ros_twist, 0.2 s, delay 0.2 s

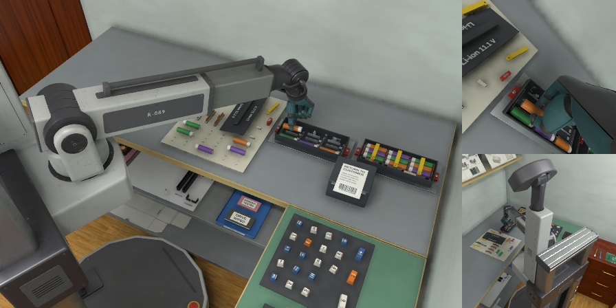R 707 -99 59, -30 -25 -92, 85 36 -38, 0, tips 15 33 122, 16 60 122, 7 32 70, -8 29 64, -17 31 57. Base. Camera -63 -805 1030, 40 55 -73, 80 -60 -2

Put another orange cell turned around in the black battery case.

twist: {linear: {x: -0.002, y: 0.005, z: -0.056}, angular: {x: -0.02, y: 0.00, z: -0.02}}
gripper: {position: 0.000}
thumb: {thumb_x: 0.000, thumb_y: 0.000, thumb_z: 0.000}
index: {index_x: 0.000, index_y: 0.000, index_z: 0.000}
middle: {middle_x: 0.000, middle_y: 0.000, middle_z: 0.000}
ring: {ring_x: 0.000, ring_y: 0.000, ring_z: 0.000}
little: {little_x: 0.000, little_y: 0.000, little_z: 0.000}
cmd_vel: {linear: {x: 0.000, y: 0.000}, angular: {z: 0.00}}
